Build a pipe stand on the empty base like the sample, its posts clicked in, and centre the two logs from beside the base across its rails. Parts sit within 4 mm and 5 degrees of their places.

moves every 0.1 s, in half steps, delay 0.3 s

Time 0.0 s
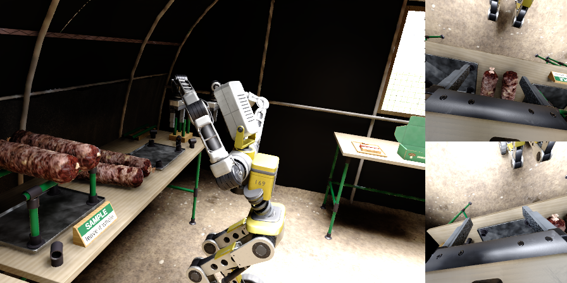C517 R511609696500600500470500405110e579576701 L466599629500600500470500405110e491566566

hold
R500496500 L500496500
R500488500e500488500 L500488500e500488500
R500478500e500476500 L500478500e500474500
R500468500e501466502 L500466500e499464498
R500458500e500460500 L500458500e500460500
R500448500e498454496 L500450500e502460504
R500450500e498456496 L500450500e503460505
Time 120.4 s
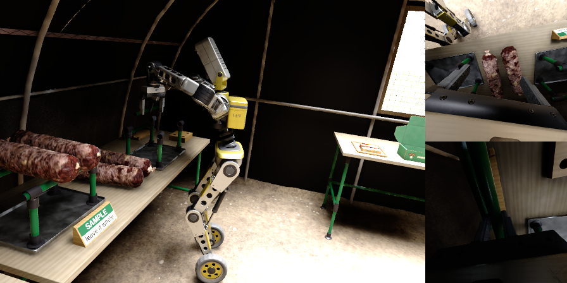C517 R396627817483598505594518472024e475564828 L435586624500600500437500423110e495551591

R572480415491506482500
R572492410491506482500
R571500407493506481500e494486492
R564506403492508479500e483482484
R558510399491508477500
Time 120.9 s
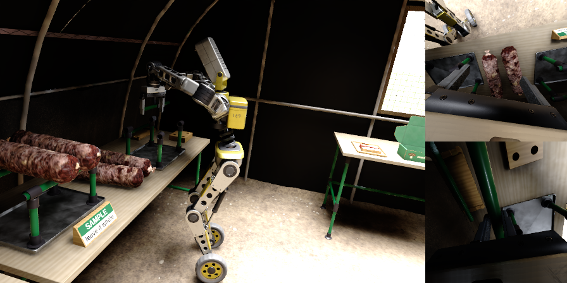C517 R414615796498600500594502466024e479559829 L435586624500600500437500423110e495551591

R543518395492506484500
R525524395495504489500
R497534400
R467542407
R447546417
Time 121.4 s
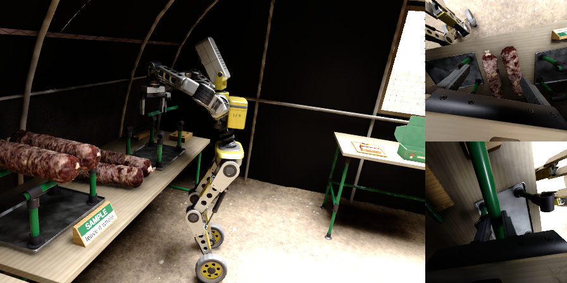C517 R429618769514599494591485461024e474555824 L435586624500600500437500423110e495551591

R440546425
R448536438
R462524452
R477510466
R489502481
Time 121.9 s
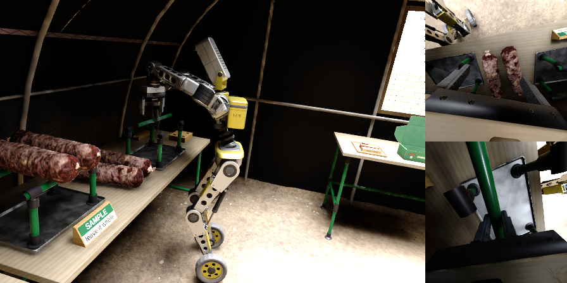C517 R419629746517598494590482460024e456557805 L435586624500600500437500423110e495551591

R494500492
hold
R500500500
hold
hold
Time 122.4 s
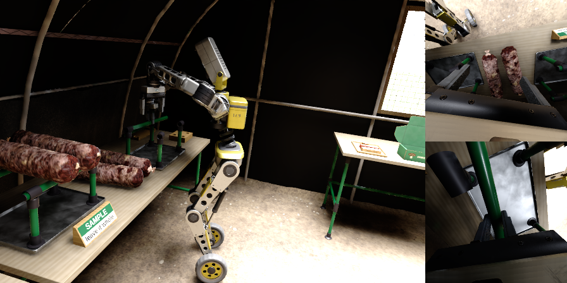C517 R414632740516599494590483460024e450559797 L435586624500600500437500423110e495551591

R497498495
R496496487
R494498483
R491500482
R491500482
R491500477
R485500469
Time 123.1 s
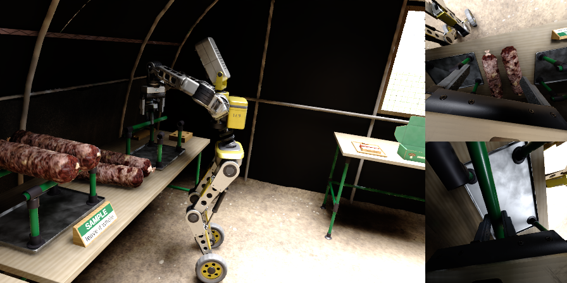C517 R413631737516599494590483460024e450559795 L435586624500600500437500423110e495551591

R480500458
R479498450
R477498447
R474500441
R472500436
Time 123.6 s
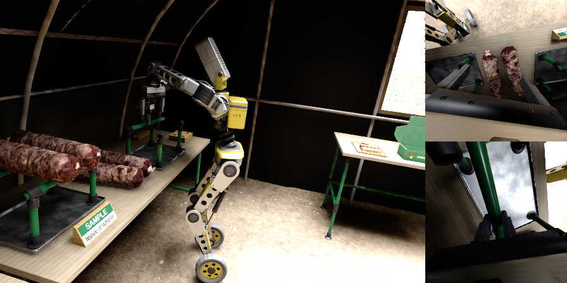C517 R409631728516598494590483460024e446561787 L435586624500600500437500423110e495551591

R473500440
R477500451
R485500468
R491498482
R492500493500496500500
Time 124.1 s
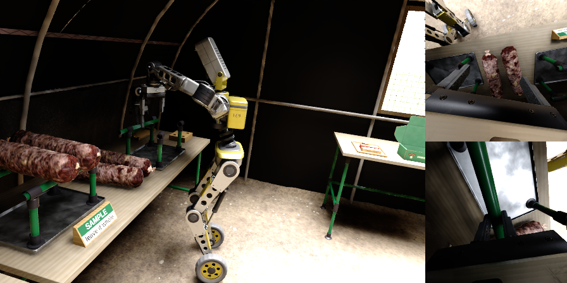C517 R402631712516598494590483460024e443565768 L435586624500600500437500423110e495551591

R494500501500490500500
R491500504500486500500
R487498506500486500500
R491500504500488500500
R493500503500490500500
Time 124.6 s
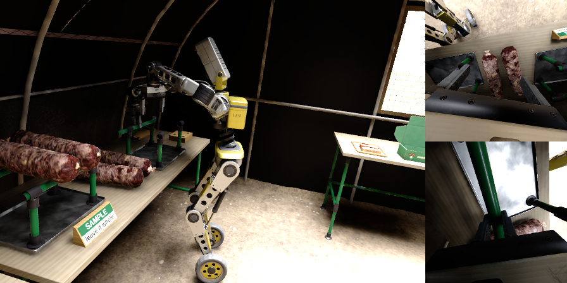C517 R400631708516598494592483465024e443567761 L435586624500600500437500423110e495551591

R496500502500494500500
hold
hold
R500498500
R500498504
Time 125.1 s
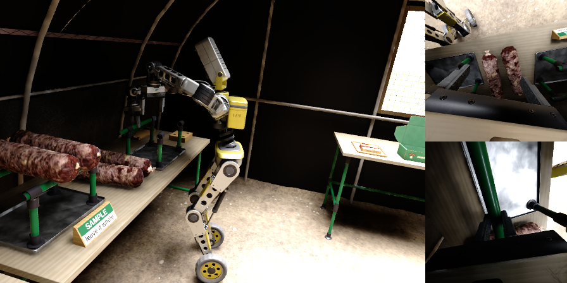C517 R398631709517598496595482474024e443569758 L435586624500600500437500423110e495551591

R503498512
R506500517
R507500519
R505498520
R506498522
R508500527
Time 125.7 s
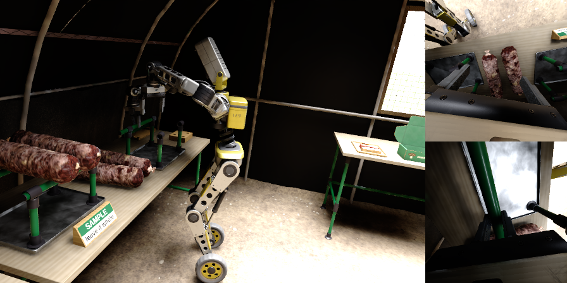C517 R398631711517598496595483473024e443568761 L435586624500600500437500423110e495551591

R509500533
R509500538
R511498537e505486538
R510498531e506486531
R505498520e505492520
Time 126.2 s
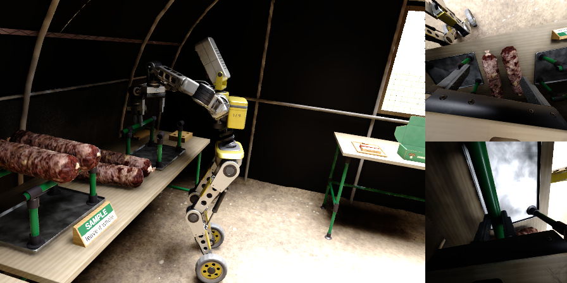C517 R400631719517598496595483473024e443566770 L435586624500600500437500423110e495551591

R503500512
hold
hold
hold
R500500500500500500525
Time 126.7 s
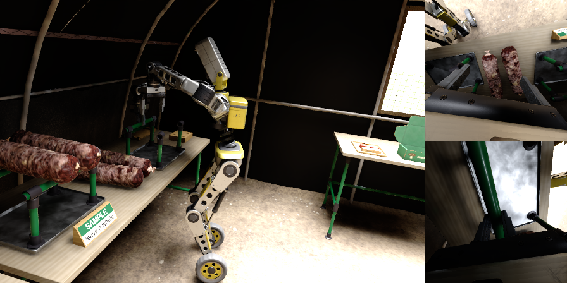C517 R402631726517598496595483473024e444563777 L435586624500600500437500423110e495551591

hold
hold
hold
R496488502
R492464502
R492448511
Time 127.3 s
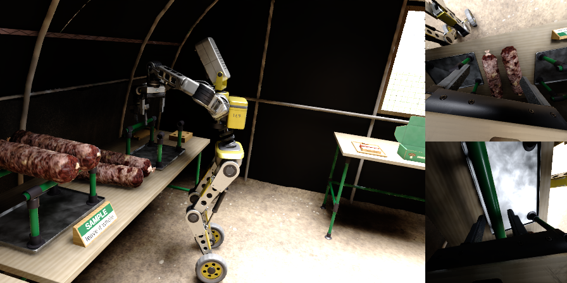C517 R402631726517598496595483473049e444563777 L435586624500600500437500423110e495551591

R491450527
R487464553
R487486579
R487502597500500500503
R487508604
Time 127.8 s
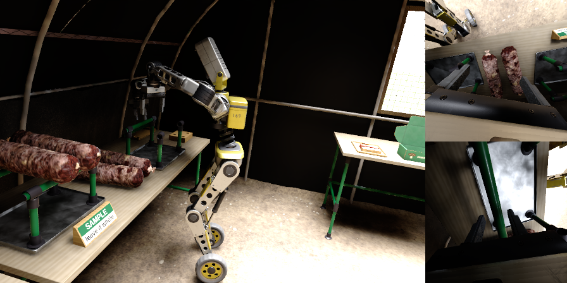C517 R400622729517598496595483473049e445560779 L435586624500600500437500423110e495551591

R487510604
R487514604
R486518604500500500503
R483522603502500504500
R480526603504500509500
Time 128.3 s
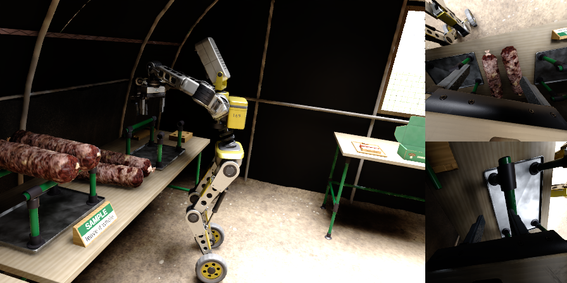C517 R397621754517598495595483473052e449560794 L435586624500600500437500423110e495551591

R479532601506500517500
R477536600508500525500
R478540597508500527500e532508549
R476546593508500527500
R474552590507500530500
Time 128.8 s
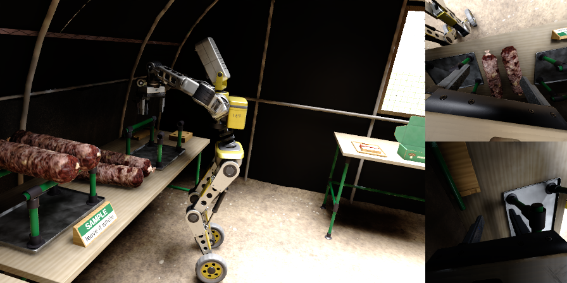C517 R391628783510599498596490473055e454564806 L435586624500600500437500423110e495551591

R473558588507500530500
R473558588509500529500
R472556586509500529500
R475556583508500527500
R478552570507500523500
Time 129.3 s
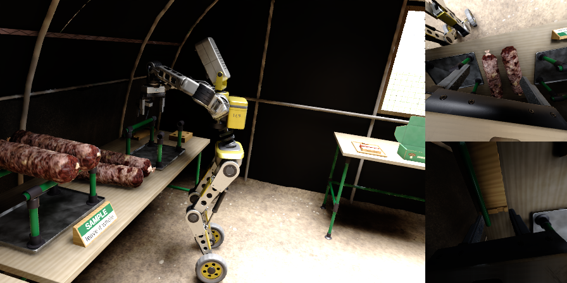C517 R384642809483598505595518474055e463570819 L435586624500600500437500423110e495551591

R479544545503500516500
R484534523
R488522508
R494512501
hold
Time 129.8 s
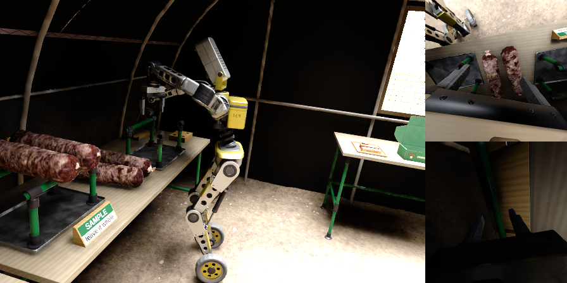C517 R378656829462592511588540475055e466579823 L435586624500600500437500423110e495551591

hold
hold
R495514503501502502496
R487530504501502502491
R482542504500500500500
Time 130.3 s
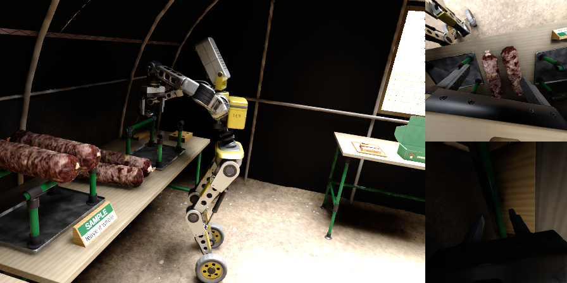C517 R376660830461592511588540475055e464582821 L435586624500600500437500423110e495551591

R480548505500500500497
R482542504
R487532504
R493518503
hold
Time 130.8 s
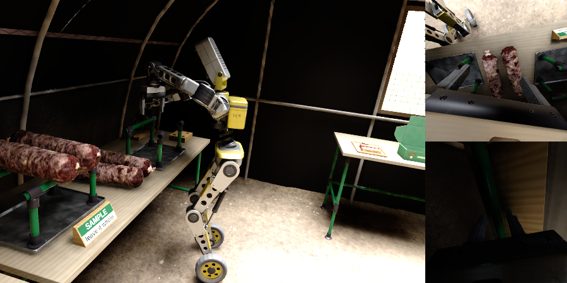C517 R372669831461591511588541475043e460589815 L435586624500600500437500423110e495551591

hold
R500500500500500500472
hold
hold
hold
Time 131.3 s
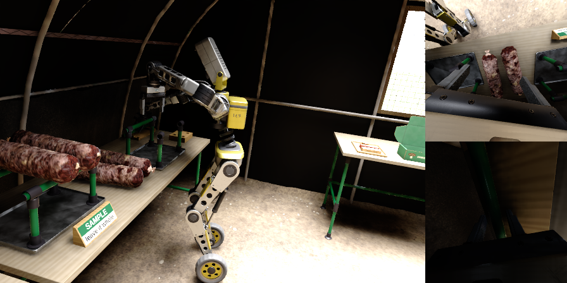C517 R371672831461591511588541475042e457594811 L435586624500600500437500423110e495551591

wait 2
R499474498
R499444498
R503414501
R506400499
R510392498e525430530 Le500498500
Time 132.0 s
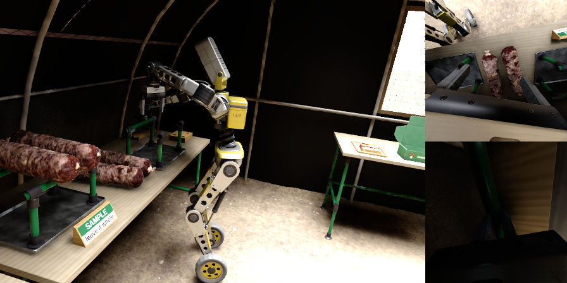C517 R371669831461591511588541475024e458592812 L435586624500600500437500423110e495551591

R513390494
R521392492500496500500
R529396491502490499500
R534406488505470497500
R541418483510448498500
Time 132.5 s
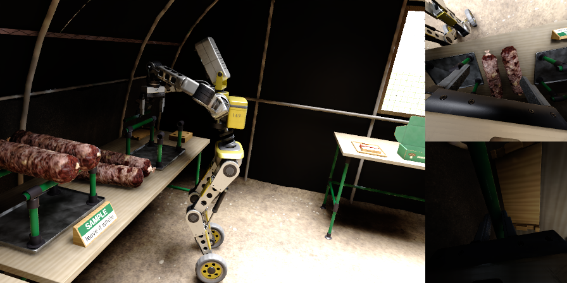C517 R373640830460591511588541475024e464575821 L435586624500600500437500423110e495551591

R549434481512438497500
R556446478513438496500
R562460473514438498500
R568472470513438498500
R570482462512438497500e553506523
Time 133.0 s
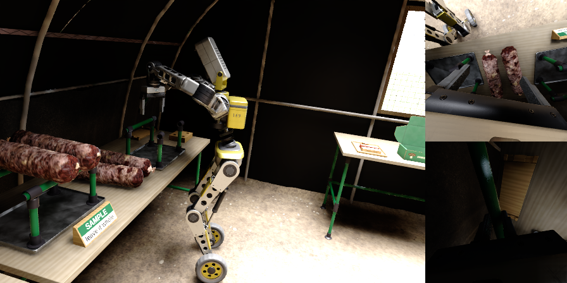C517 R385618826460591503591540515024e478566830 L435586624500600500437500423110e495551591

R570488451511438495500
R567494437513436496500
R566500429512436497500
R559506432512438497500
R548508437512438497500
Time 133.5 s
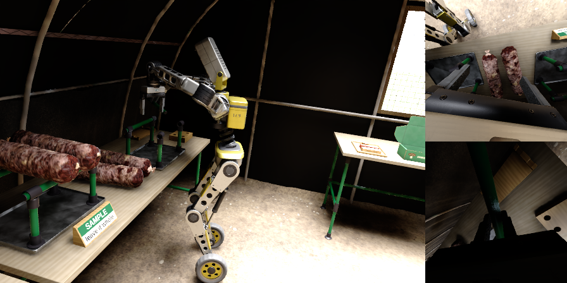C517 R404611815464593491566532568024e493567837 L435586624500600500437500423110e495551591

R542510435512438497500
R541512432513438496500
R541514427513438496500e484488494
R540516426512438497500e478482491
R540518421512438497500e470484488
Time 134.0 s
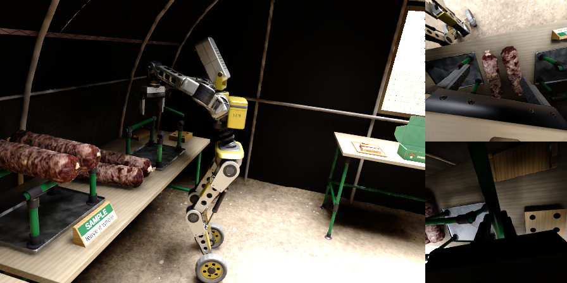C517 R419613797474595484516520597024e497569839 L435586624500600500437500423110e495551591

R540520417512440497500e461482483
R539524415512440497500e453474476
R538524413512438497500
R538522413512438497500
R538524413512440497500
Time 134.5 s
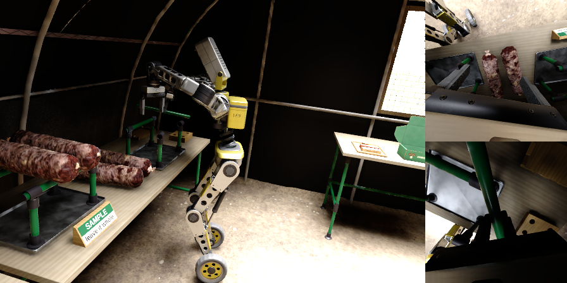C517 R430619775486598485458508591024e490565836 L435586624500600500437500423110e495551591

R538524413512440497500
R538522413512438497500
R538522413512438497500e426478418
R536522417511442499500
R525518431508458498500
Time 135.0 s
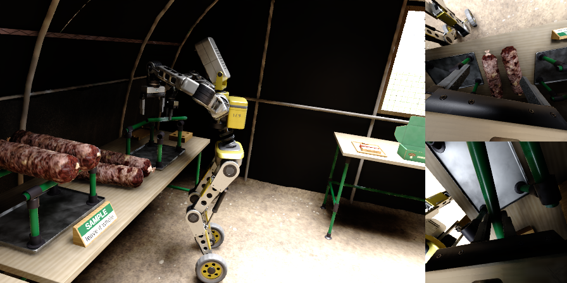C517 R441625751497600492414501552024e471558824 L435586624500600500437500423110e495551591

R514510445504474498500
R504504463502488499500
R499500480
R498498492
hold
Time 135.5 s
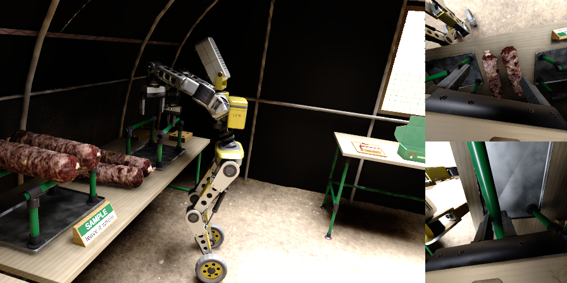C517 R448630732500600500401500513024e455555803 L435586624500600500437500423110e495551591

hold
R497498495
R496496487
R498498481
R498500481
R498500481
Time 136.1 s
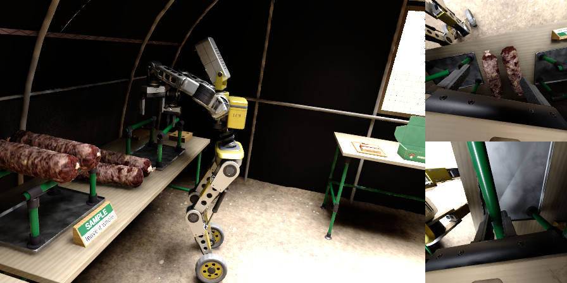C517 R447630730500600500401500513024e453555799 L435586624500600500437500423110e495551591

R498498477
R496500464
R494500454
R493500448
R492498442e486496442
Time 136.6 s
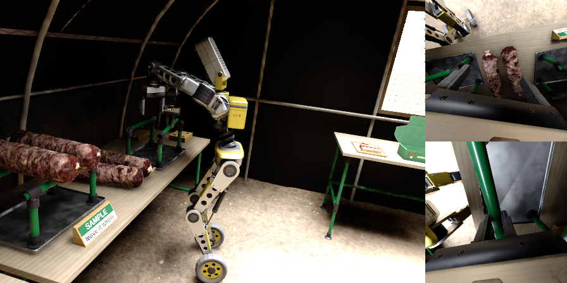C517 R447630724500600500401500513024e451555794 L435586624500600500437500423110e495551591

R493498435e487496435
R491500431e489502434
R492500437
R493500448
R494500465
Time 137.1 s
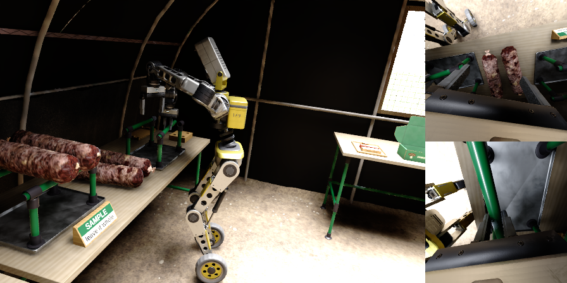C517 R445630709500600500401500513024e446555778 L435586624500600500437500423110e495551591

R497498479498502501500
R502498490498504501500
R505500497500508500500
R511500499500512500500
R513500498500516500500
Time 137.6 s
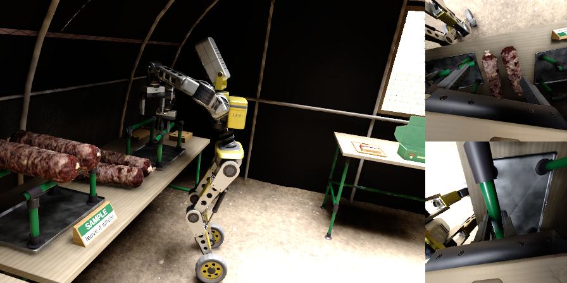C517 R443630697500600500401500514024e445556767 L435586624500600500437500423110e495551591

R511498499500514500500
R508498498500510500500
hold
hold
R500500500
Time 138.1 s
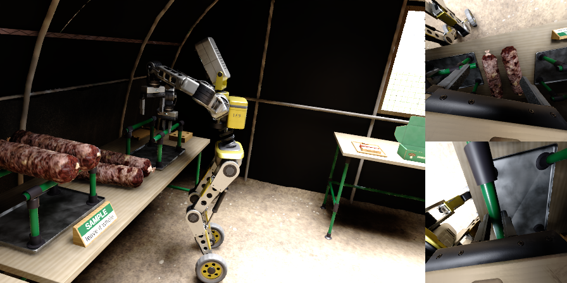C517 R446630696500600500403500525024e445555766 L435586624500600500437500423110e495551591

hold
R501500502
R502500508
R502500514
R504498518
R507498519
R506500522
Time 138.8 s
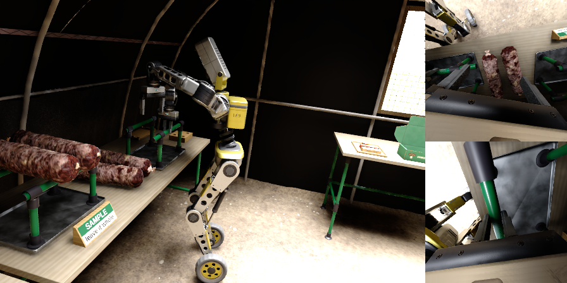C517 R447630697500600500404500527024e445555766 L435586624500600500437500423110e495551591

R508500525
R510500531
R510500535
R511500537
R510500535
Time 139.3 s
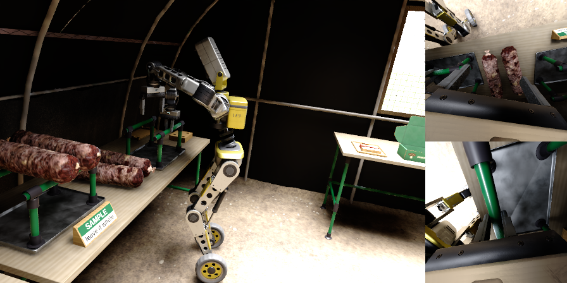C517 R448630703500600500404500527024e446554772 L435586624500600500437500423110e495551591

R506500526
R503500516
hold
hold
R500498500
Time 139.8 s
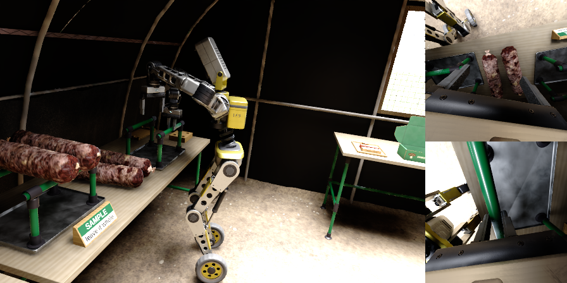C517 R451630712500600500404500527024e447553781 L435586624500600500437500423110e495551591

hold
hold
hold
R500500500500500500525
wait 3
R501488502 L489510501501496502500
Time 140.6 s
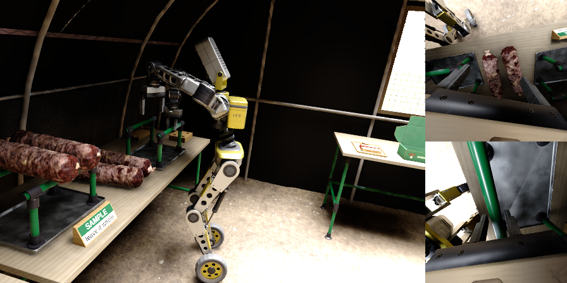C517 R451630712500600500404500527048e448553782 L435586624500600500437500423110e495551591

R499464503 L471526499502488504500
R495446518e518470524 L452544496503482505500
R492440544 L437562493503480507500
R489442570 L430574489502478508500
R485446585 L428578488502476510500
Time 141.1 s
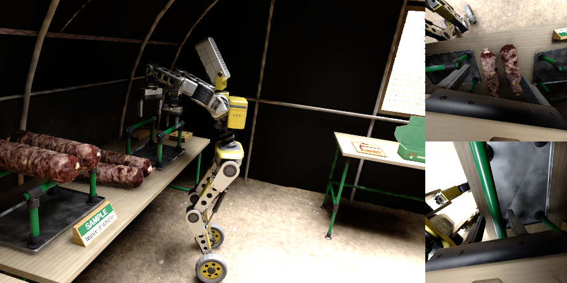C517 R451624713500600499404500527049e448552783 L430590624498600501441500419110e494552591

R481450591 L427580486504476509500
R482452593 L431582484504478509500
R483454595 L431582484502478510500
R483456595e558506570 L430580483502480508500
R481456595e558508561 L430580483503480507500
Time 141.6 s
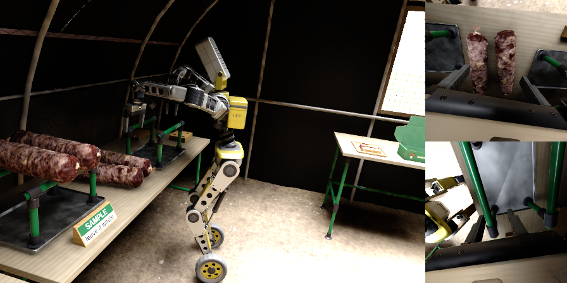C517 R447609734500600499404500527049e458547803 L411610620491600503460499408110e485556593

R481456595e554516554 L430582483503480507500
R481458595e551518547 L431582484502482508500
R479460596 L431578484502482508500
R479462596 L443570487503484507500
R479462596 L463560491503490505500
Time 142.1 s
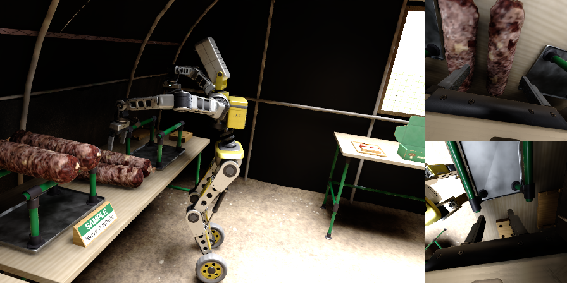C517 R442597760500600499404500527049e474551823 L392633616484599503479499402110e472563600

R481462595 L482542495
R481462595 L493524499499498503500
R482468584 L497512499
R486476564e513498505
R490486540
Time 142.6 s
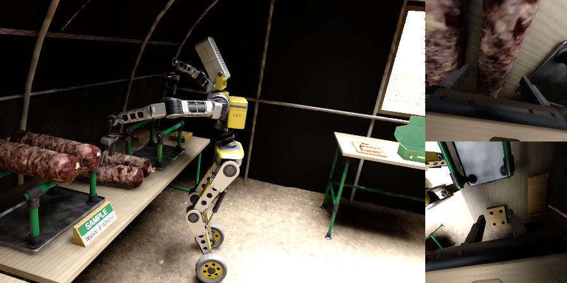C517 R436586787500600499404500527049e486556832 L381649613480598503488500401110e461574607

R495494518
hold
hold
hold
hold
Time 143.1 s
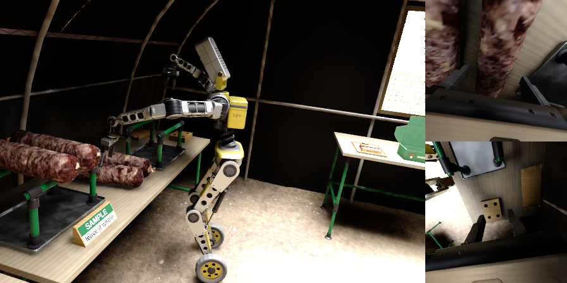C517 R434581800500600499404500527049e489557834 L381650613479598502489500401110e461575608

L501522502
L501542502
L499554503
L498554501
L500556500
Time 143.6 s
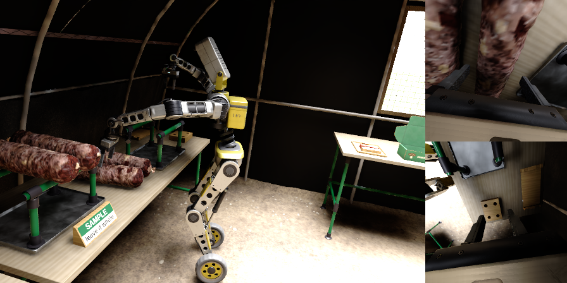C517 R434581800500600500404500527049e489557834 L381653613479598502489500401110e461575608

L501554502
L499550503e486526518
L498544501
L500526500
hold
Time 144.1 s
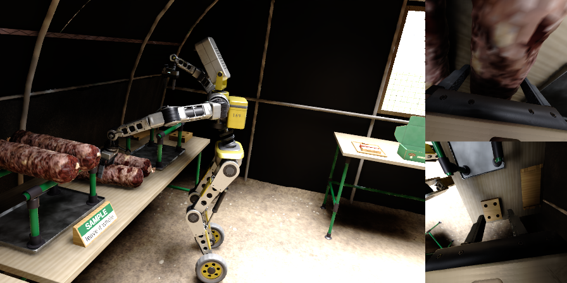C517 R433581799500600500404500527049e489557834 L381668614479598502489500401110e459584611

hold
L500500500500500500478
hold
hold
hold
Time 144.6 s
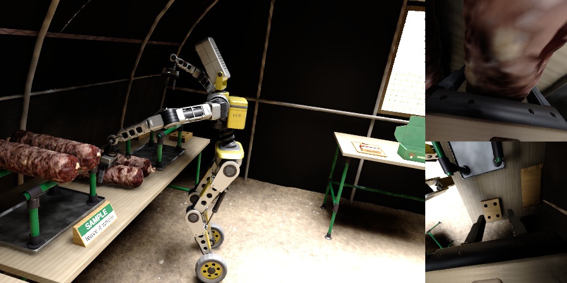C517 R433581800500600500404500527049e489557834 L381673614479598502489500401109e457587613

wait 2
L499476503
L499448503
L497414504
L496390506
L501376515502500504500e522428476
L504382518
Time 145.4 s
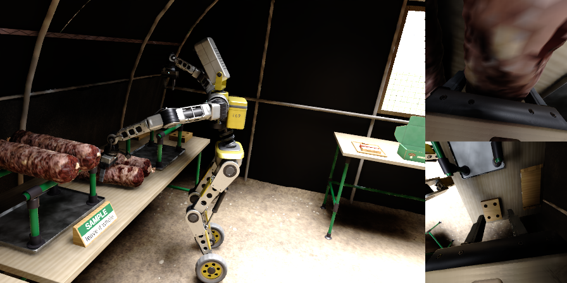C517 R433582799500600500404500527049e489558834 L382671614481598502488500401098e458586612

L508390525
L512402534
L515406541
L519410549e513452496
L522416556e513454498
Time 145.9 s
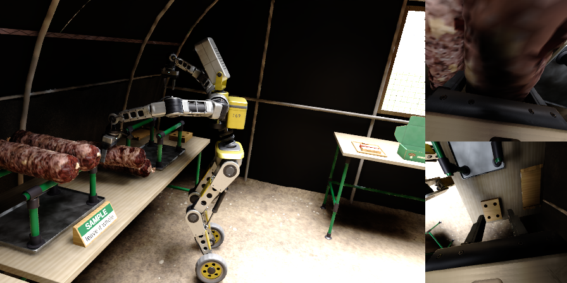C517 R433581799500600500404500527049e489557834 L383646617481598502489500401098e463571606

L524422564e510460502
L528430569e509464505
L530438572e506466508
L532446576e502468513
L533452578e499468516
